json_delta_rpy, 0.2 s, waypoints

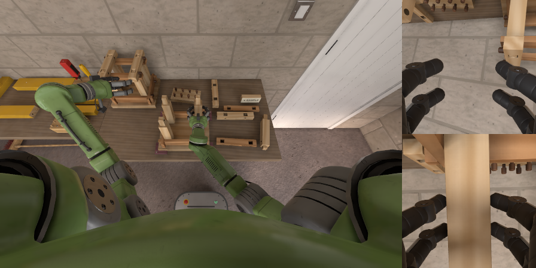R 588 16 147, 94 1 -35, -1 100 1, 43, tips 18 -30 146, 18 29 146, -18 29 146, -18 -29 146. L 582 342 348, 76 -38 -53, 36 92 -14, 55, tips 18 36 146, 18 -35 147, -18 -36 146, -18 36 146. Base. Head 0 63. Camera 96 2 824, 45 0 -89, 0 -100 0

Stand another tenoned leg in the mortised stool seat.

{"right": {"position": {"x": 0.0, "y": 0.0, "z": 0.1}, "grip": 0.37, "thumb": {"thumb_x": 0.0, "thumb_y": -1.0, "thumb_z": 0.0}, "index": {"index_x": 0.0, "index_y": 2.5, "index_z": 0.0}, "middle": {"middle_x": 0.0, "middle_y": 2.3, "middle_z": 0.0}, "ring": {"ring_x": 0.0, "ring_y": -1.7, "ring_z": 0.0}}, "left": {"position": {"x": -0.1, "y": 0.0, "z": 0.1}, "index": {"index_x": 0.0, "index_y": 0.2, "index_z": 0.0}, "middle": {"middle_x": 0.0, "middle_y": -0.3, "middle_z": 0.0}, "ring": {"ring_x": 0.0, "ring_y": 0.3, "ring_z": 0.0}}}
